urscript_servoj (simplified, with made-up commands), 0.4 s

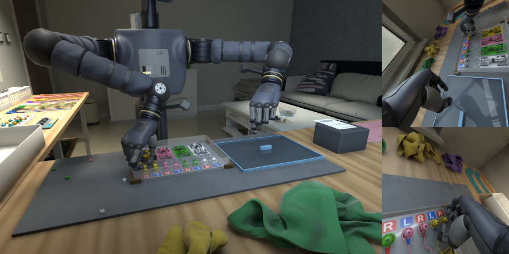R joints 94 20 -115 104 59 -91 134, 524 -104 22, 0 0 -100, 72 -70 0, 11, tips 17 28 107, 18 65 106, 6 43 73, -10 40 62, -21 39 57. L joints 87 65 -91 106 95 -50 -12, 528 238 103, 0 -1 -100, -64 77 0, 7, tips 15 -31 125, 16 -63 126, 6 -43 74, -10 -40 66, -21 -39 59. Torso joints 550. Base. Camera 1110 -148 324, -91 28 -30, 30 96 -2
right: servoj([1.6349, 0.3537, -2.0052, 1.8152, 1.0280, -1.5854, 2.3313])
right: rq_move(225)
right: set_thumb([0.017, 0.028, 0.107])
right: set_index([0.018, 0.065, 0.106])
right: set_middle([0.006, 0.043, 0.073])
right: set_ring([-0.010, 0.040, 0.062])
right: set_little([-0.021, 0.039, 0.057])
left: servoj([1.5115, 1.1349, -1.5967, 1.8482, 1.6563, -0.8653, -0.2097])
left: rq_move(236)
left: set_thumb([0.015, -0.031, 0.125])
left: set_index([0.016, -0.063, 0.126])
left: set_middle([0.006, -0.043, 0.074])
left: set_ring([-0.010, -0.040, 0.066])
left: set_little([-0.021, -0.039, 0.059])
set_torso([0.550])
set_base([0.000, 0.000, 0.0000])

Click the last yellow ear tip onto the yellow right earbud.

right: servoj([1.6369, 0.3630, -2.0041, 1.8166, 1.0310, -1.5856, 2.3299])
right: rq_move(217)
right: set_index([0.016, 0.072, 0.109])
right: set_middle([0.006, 0.043, 0.074])
right: set_ring([-0.010, 0.040, 0.065])
right: set_little([-0.021, 0.039, 0.059])
left: servoj([1.5106, 1.1359, -1.5955, 1.8446, 1.6591, -0.8671, -0.2155])
left: set_thumb([0.014, -0.031, 0.125])
left: set_index([0.016, -0.062, 0.126])
left: set_middle([0.007, -0.043, 0.073])
set_base([0.000, 0.000, -0.0006])
